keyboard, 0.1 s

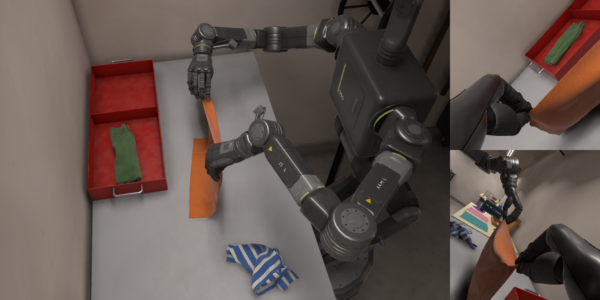R -60 994 1005, -1 74 -67, -1 -67 -74, 0, tips 15 45 125, 22 51 126, 5 49 126, -13 47 122, -28 49 109. L -15 993 711, -8 100 0, 99 8 -10, 0, tips 12 -49 122, 22 -51 126, 4 -52 128, -13 -47 122, -27 -48 109. Base. Camera 1234, 0 79 62, 100 0 0

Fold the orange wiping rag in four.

R> d8 f7 w2 L> d8 f7 w1 l1
